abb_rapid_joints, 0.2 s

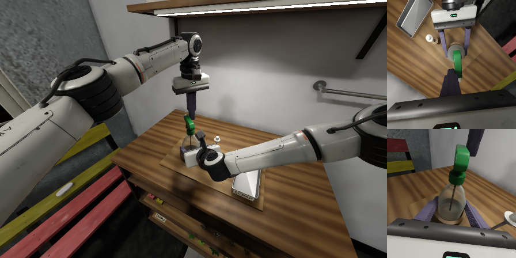R joints 99 7 -124 99 -163 49 110, 580 100 68, 75 43 -50, 50 -86 0, 78. L joints 103 4 -88 34 94 -99 -116, 628 104 203, 5 -1 -100, -54 84 -4, 0. Torso joints 322. Base. Head 10 36. Camera 156 15 487, 79 14 -59, 17 -99 0
T_ROB_R: MoveAbsJ [98.9,6.9,-124.0,99.0,-162.8,48.7,109.9], vmax, fine, tool0;
T_ROB_R: g_MoveTo 77.8;
T_ROB_L: MoveAbsJ [102.7,3.6,-87.6,33.9,93.7,-99.3,-116.2], vmax, fine, tool0;
T_ROB_L: g_MoveTo 0.0;
Set_torso [322.4];
Set_base [0.0,0.0,0.0];
Set_head [9.8,36.2];

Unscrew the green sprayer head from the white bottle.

T_ROB_R: g_MoveTo 73.5;
T_ROB_L: MoveAbsJ [104.7,3.2,-86.6,34.4,94.1,-102.3,-115.0], vmax, fine, tool0;
T_ROB_L: g_MoveTo 40.0;
Set_head [9.9,36.2];
